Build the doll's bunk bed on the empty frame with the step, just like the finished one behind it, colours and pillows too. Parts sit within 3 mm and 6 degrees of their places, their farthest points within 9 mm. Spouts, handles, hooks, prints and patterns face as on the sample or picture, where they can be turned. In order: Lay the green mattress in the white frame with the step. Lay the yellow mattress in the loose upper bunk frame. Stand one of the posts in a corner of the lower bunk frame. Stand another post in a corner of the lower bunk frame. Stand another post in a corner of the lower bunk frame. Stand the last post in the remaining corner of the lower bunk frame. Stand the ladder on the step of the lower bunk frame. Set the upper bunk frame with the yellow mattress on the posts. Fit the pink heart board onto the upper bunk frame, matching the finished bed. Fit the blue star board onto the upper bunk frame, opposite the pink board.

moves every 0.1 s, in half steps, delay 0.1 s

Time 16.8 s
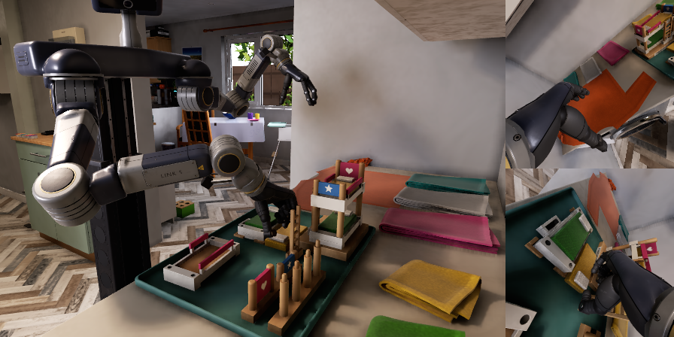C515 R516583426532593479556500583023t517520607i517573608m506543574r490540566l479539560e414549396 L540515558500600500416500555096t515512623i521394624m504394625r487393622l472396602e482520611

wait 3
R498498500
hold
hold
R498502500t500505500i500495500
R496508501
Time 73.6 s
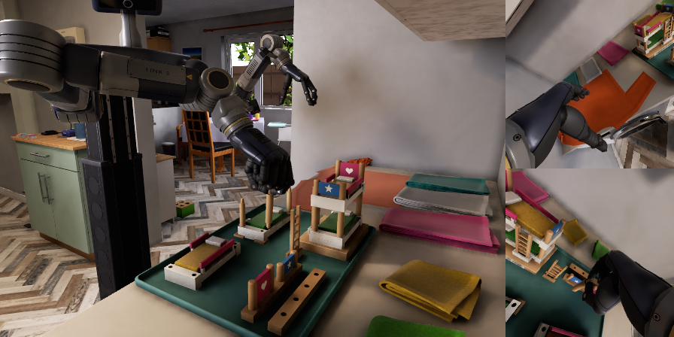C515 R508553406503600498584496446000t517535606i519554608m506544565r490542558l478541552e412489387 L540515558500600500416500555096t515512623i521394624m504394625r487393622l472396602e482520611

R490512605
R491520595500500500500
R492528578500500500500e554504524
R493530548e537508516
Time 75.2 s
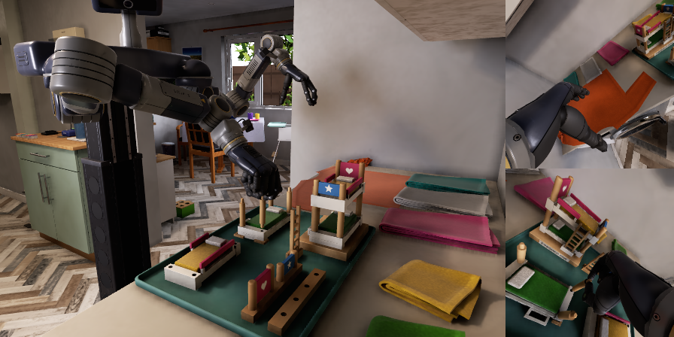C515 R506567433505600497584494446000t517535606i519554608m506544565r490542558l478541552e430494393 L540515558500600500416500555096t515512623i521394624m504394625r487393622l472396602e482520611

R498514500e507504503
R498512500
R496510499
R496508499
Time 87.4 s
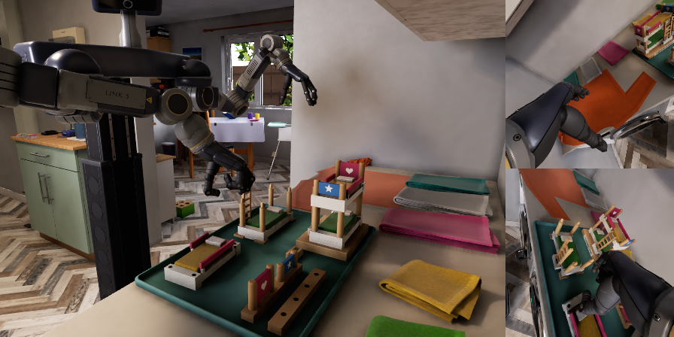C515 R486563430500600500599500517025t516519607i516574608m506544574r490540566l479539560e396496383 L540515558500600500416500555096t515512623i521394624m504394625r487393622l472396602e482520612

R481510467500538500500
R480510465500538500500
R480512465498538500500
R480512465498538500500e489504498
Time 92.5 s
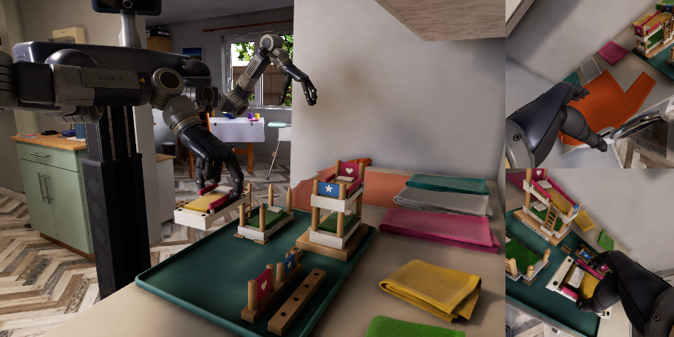C515 R482552417501600499586499449068t515505624i524588625m507588625r490541557l478541551e397497382 L540515558500600500416500555096t515512623i521394624m504394625r487393622l472396602e482519612

R560474584500502500500e616476532
R562490585500502498500e614484541
R562500583500504498500e611494551
R560504584e604500558
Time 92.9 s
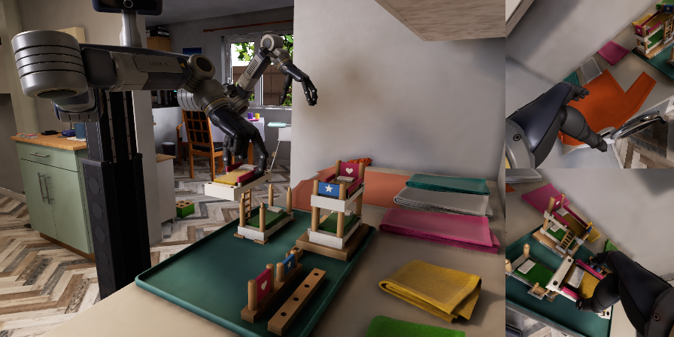C515 R496546436500600499585500447068t515505625i524588625m507588625r490542556l478541551e422492389 L541515558500600500416500555096t515512623i521394624m504394625r487393622l472396602e482519612

R555514578500502500500e593506560
R549524569e578514558
R534528547e551516540
R514528522
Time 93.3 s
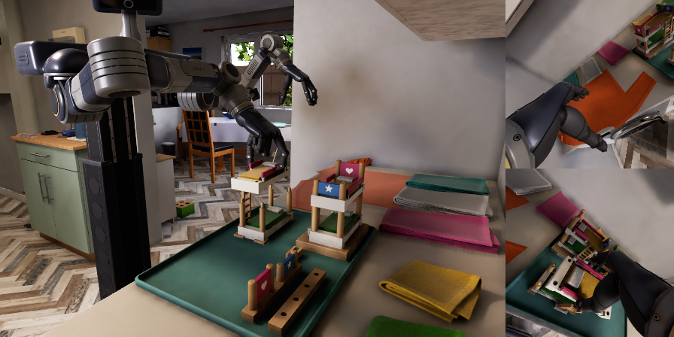C515 R509549453499600499584500445068t515505625i524588625m507588625r490542556l478541551e443493402 L541516558500600500416500555096t515512623i521394624m504394625r487393622l472396602e482520612

R501518504
hold
R496500499
hold
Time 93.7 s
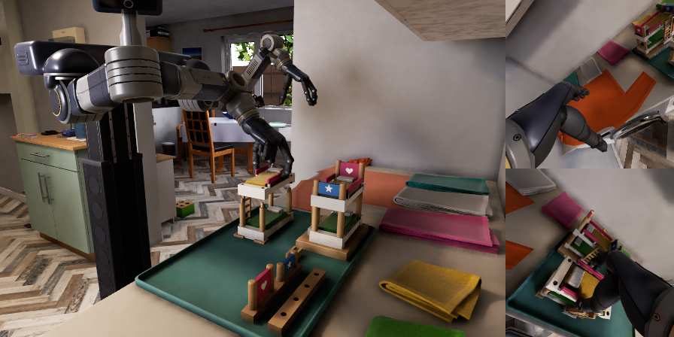C515 R511554456500600499584500446068t516505625i524588625m507588625r490542556l478541551e446496405 L540515558500600500416500555096t515512623i521394624m504394625r487393622l472396602e482519612

hold
hold
R496500499498500500500
R495504497
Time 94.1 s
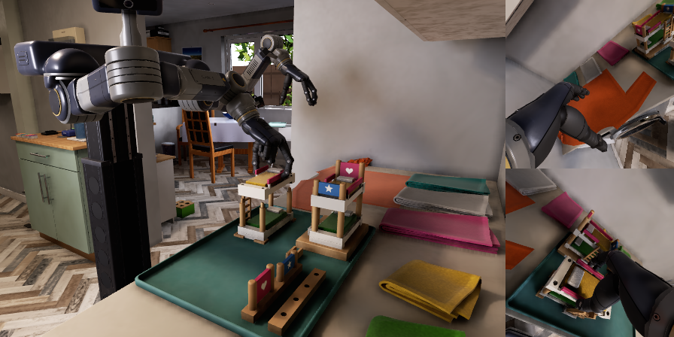C515 R511554456500600499584500446068t516505625i524588625m507588625r490542556l478541551e446496405 L541516558500600500416500555096t515512623i521394624m504394625r487393622l472396602e482519612

R496506499498500500500
R496506499496500501500
hold
hold
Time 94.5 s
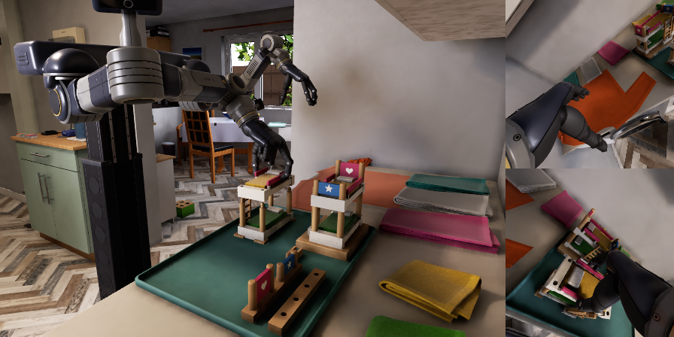C515 R511555456499600497584499446068t516505625i524588625m507588625r490542556l478541551e447496405 L540515558500600500416500555096t515512623i521394624m504394625r487393622l472396602e482519612

hold
R496502499
R496506499
R496510499
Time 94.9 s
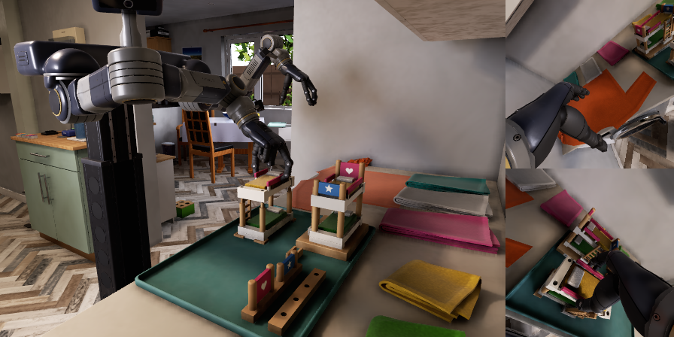C515 R511556456499600497584499446068t516505625i524588625m507588625r490542556l478541551e447496405 L540515558500600500416500555096t515512623i521394624m504394625r487393622l472396602e482519612

R496512501
R496512501
R496512501t501530496r500501500
R498510498
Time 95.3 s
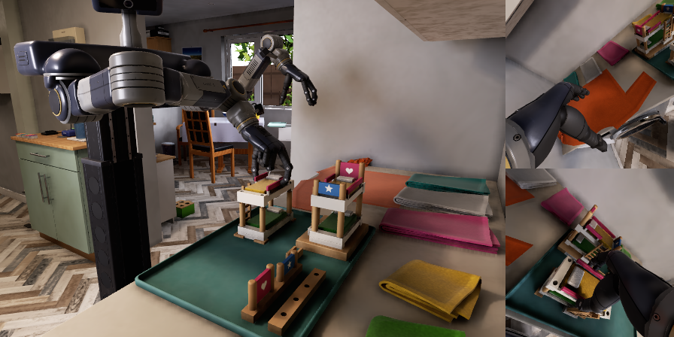C515 R511559456499600497584499446068t516505624i524588625m507588625r490542556l478541551e447498405 L541515558500600500416500555096t515512623i521394624m504394625r487393622l472396602e482519612

R498508498
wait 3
R496500501
hold
R496500499500500500500
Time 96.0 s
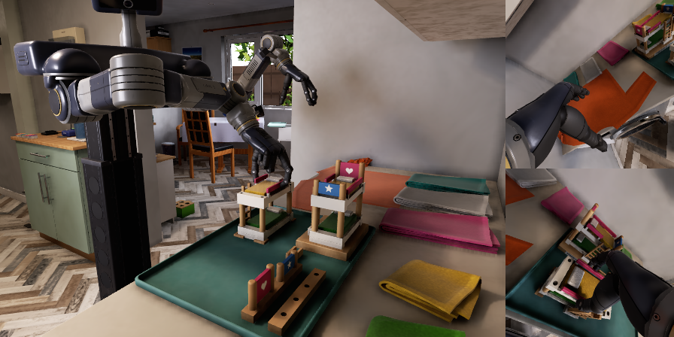C515 R511560456499600497584499446068t515505624i524588625m507588625r490543556l478541551e447499405 L541516558500600500416500555096t515512623i521394624m504394625r487393622l472396602e482519612

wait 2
Rt501523498i499488500m499489498
R496498501t500508500i500496500m500496500
Rt500499500i500501500m500501500
R498496498t500498500i500502500m500502500
R498486498t500497500i500503500m500503500e498488500
R498472500t500497500i500504500m500504500e498482502
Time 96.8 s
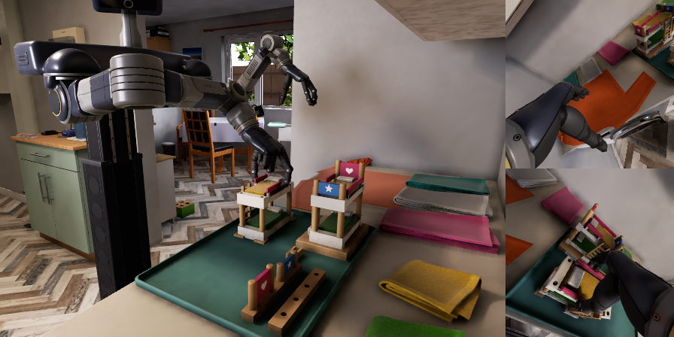C515 R511559456499600497584499446073t515503624i524590625m507590625r490543556l478541551e447499405 L541515558500600500416500555096t515512623i521394624m504394625r487393622l472396602e482519612

R498468500t500490500i500511500m500511500r500499502l500500503e498482502
R496470501i499507501r500498506l500499503
R496482499i499505500r500499504l501498506
R498494498
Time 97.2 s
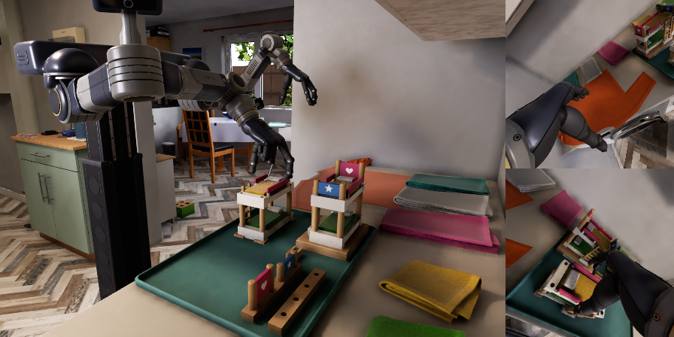C515 R511553456499600497584499445092t515493624i524600626m507600626r490541559l478541553e446495406 L540515558500600500416500555096t515512623i521394624m504394625r487393622l472396602e482519612

Rr500500502l500500503
Rl500500502
Rr500500502
Ri499501500m499493500r500500502
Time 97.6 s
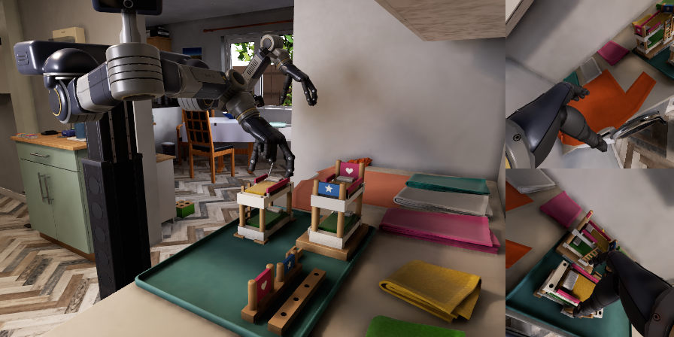C515 R511553456499600497584499445095t515492624i523601625m507602626r490541563l478540558e446494406 L541515558500600500416500555096t515512623i521394624m504394625r487393622l472396602e482519612

Rt500499500i496502500m498471493r500500502
Rt500497499i494503499m499449472r500500502
Rt500497499i494503499m500454457l501500501
Rt500497499m503476463r500499501
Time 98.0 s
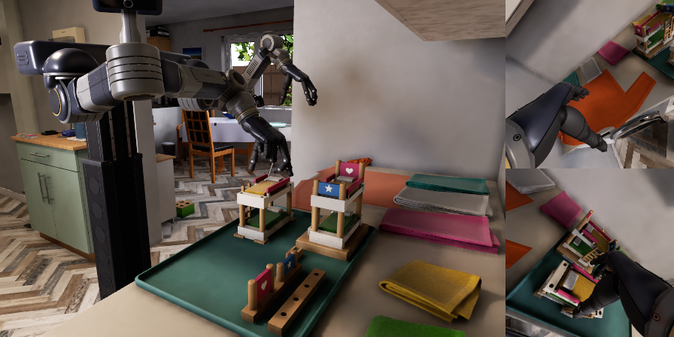C515 R511553456499600497584499446076t515490624i518603625m503557607r490541565l478539559e446494406 L540515558500600500416500555096t515512623i521394624m504394625r487393622l472396602e482519612

Ri498502499
Rm500498493
Rm500500495
hold
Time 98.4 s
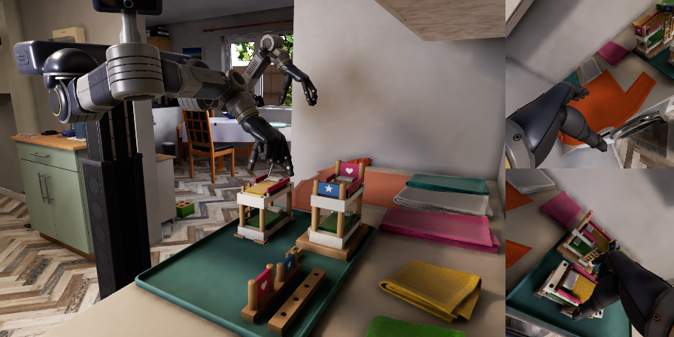C515 R511553456499600497584499446072t515488623i516606623m506543578r490540566l479539560e446495406 L540515558500600500416500555096t515512623i521394624m504394625r487393622l472396602e482519612

R495500493t500506502i499493502
R495500483t500514503i500485504m500500498r500500499l500500499
R492502465500492500500t500507501i500492501m500500499r500500501l500499500
R491504445502482500500t500506501i500493501r500501500
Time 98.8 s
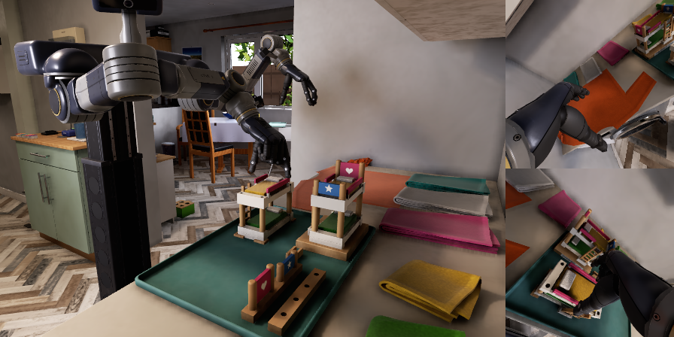C515 R511553453499600497584499446058t515497625i515596626m506544574r490540565l479539559e445495404 L541516558500600500416500555096t515512623i521394624m504394625r487393622l472396602e482519612

R489504433502474500500t500515502i500485501m500500497r500501498l500500498e433506446
R489502433500466498500t500501500i500499500m500500501r500500499l500501500
R490502437500464498500t500506500i500495500m500500499r500500499l500501499
R490504439502464500500t500492499i500508499m500500502r500499502l500500501
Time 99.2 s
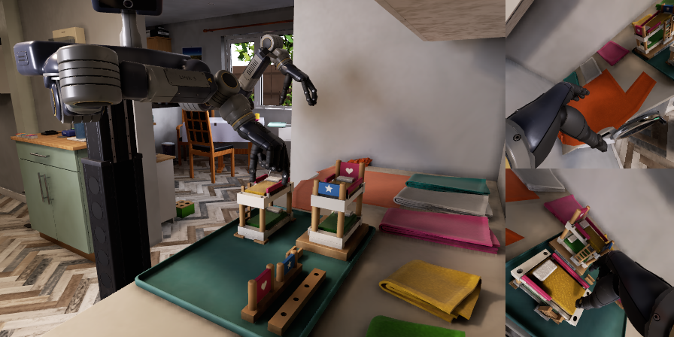C515 R509554439500600497594499466047t515504626i515588627m506544573r490541565l479539559e431496393 L540515558500600500416500555096t515512623i521394624m504394625r487393622l472396602e482519612

R490506437500464500500t500493499i500509499
R490504437500462500500r500500501e435518474
R490504437502462500500t500497499e440520479
R490504437500464500500
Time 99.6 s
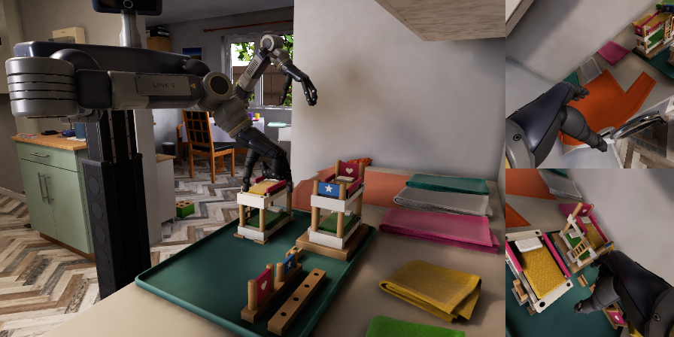C515 R508555425500600498600500494058t515497625i515597626m506544574r490540566l478539559e416501385 L540516558500600500416500555096t515512623i521394624m504394625r487393622l472396602e482520612

R490504437500464500500
R492504436500462500500
R490506437500462500500
R490506439500462500500
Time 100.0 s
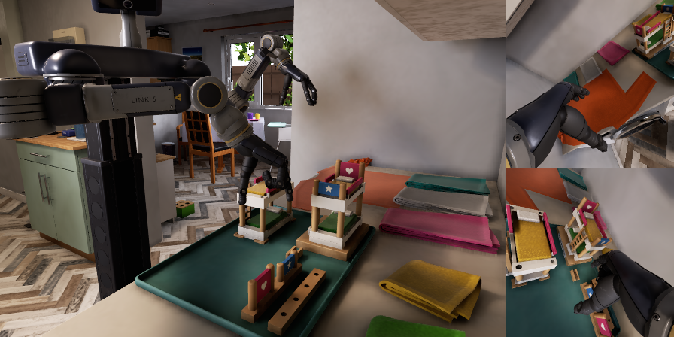C515 R506556411500600499598500522059t515497625i515597626m506544574r490540566l478539559e407508383 L540515558500600500416500555096t515512623i521394624m504394625r487393622l472396602e482520612

R490508439500462500500e502530502
R490508439500462500500e509520503
R490510439500462500500
R492512438498462500500
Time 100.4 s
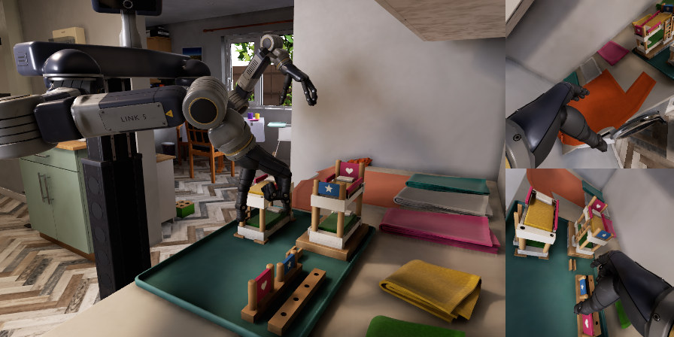C515 R505558397501600500587500549059t515497625i515597626m506544574r490540566l478539559e406515383 L540516558500600500416500555096t515512623i521394624m504394625r487393622l472396602e482520612

R492514438498464500500
R491516441500464500500
R491522441500462500500
R492530438498464500500
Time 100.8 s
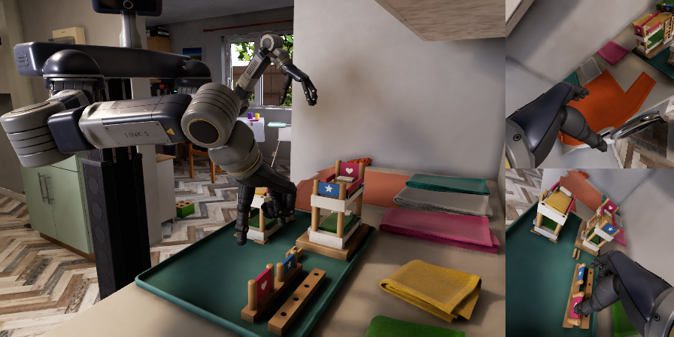C515 R504562383500600500570499571059t515497625i515597626m506544574r490540566l478539559e413519385 L540515558500600500416500555096t515512623i521394624m504394625r487393622l472396602e482520612

R494542448498470500500
R492556465498482500500
R493556479498492500500
R494540491
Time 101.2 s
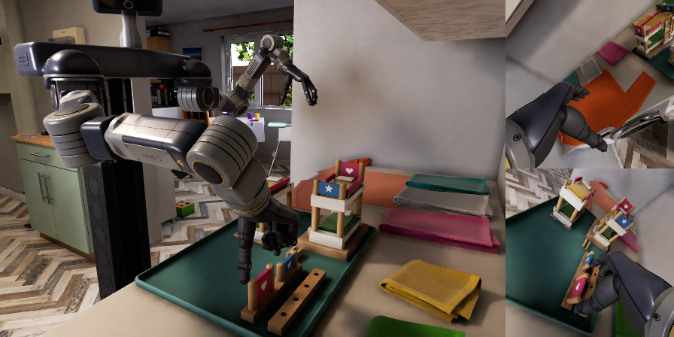C515 R503573374500600500556500583059t515497625i515597626m506544574r490540566l478539559e427520390 L541516558500600500416500555096t515512623i521394624m504394625r487393622l472396602e482520612

R496522499
R496508501
R498500500
hold
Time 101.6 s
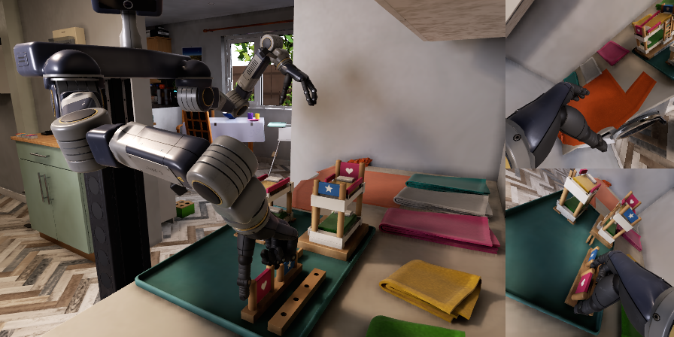C515 R503577373500600500555500584059t515497625i515597626m506544574r490540566l478539559e428522391 L540515558500600500416500555096t515512623i521394624m504394625r487393622l472396602e482520612

hold
Rt500504500i500497500
R498498502502500498500
Ri500497500
R496500501t500503500i500497500
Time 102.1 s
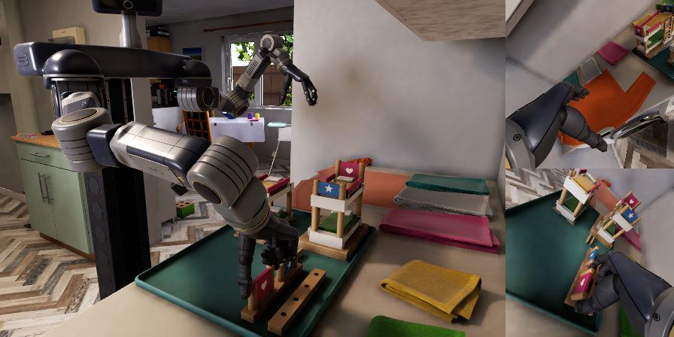C515 R503577373501600500555500583054t515500625i515594626m506544574r490540566l478539559e429522391 L540515558500600500416500555096t515512623i521394624m504394625r487393622l472396602e482520612

Rt500503500
Rt500503500i500497500
Rt500503500
Rt500503500i500497500
Rt500503500
Rt500499500i500501500
Rt500504500i500497500m500500499r500500499
Rt500508500i500492500m500500497r500500497l501500498
Rt500511500i500489500
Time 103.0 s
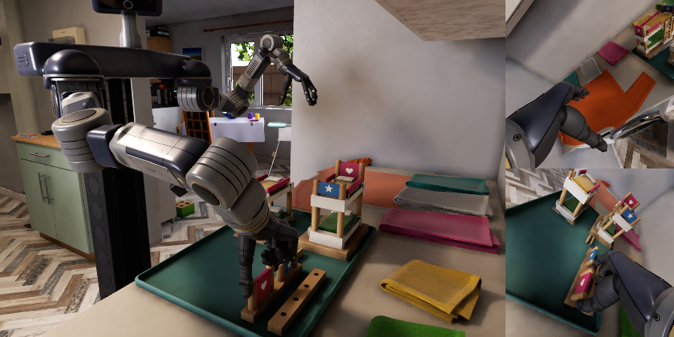C515 R503577373501600500555499583047t515505625i515590626m506544574r490540566l478539559e429522391 L540515558500600500416500555096t515512623i521394624m504394625r487393622l472396602e482520612

Rm500500497r500500497l501501497
R496498503t501512500i501489500m500500497r500500497
Rm500500497r500500497l500500498e504492499
R496500503m501500497r500500497l500500498
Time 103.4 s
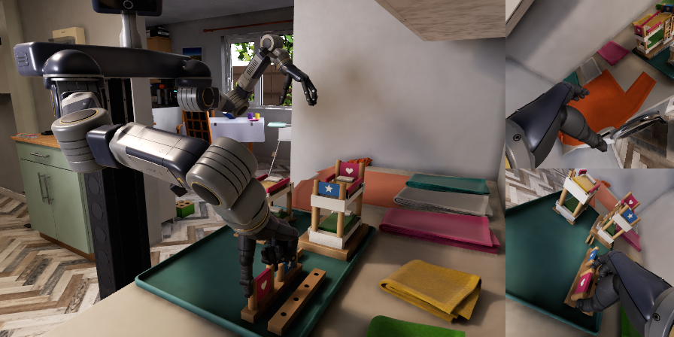C515 R503577373501600500555499583045t515506625i515588626m506544570r490540562l479540556e428522391 L540515558500600500416500555096t515512623i521394624m504394625r487393622l472396602e482520612

Rm501500497l500500498
Rm500500497r500501497l500501498
hold
R496492501m500500497l500501498
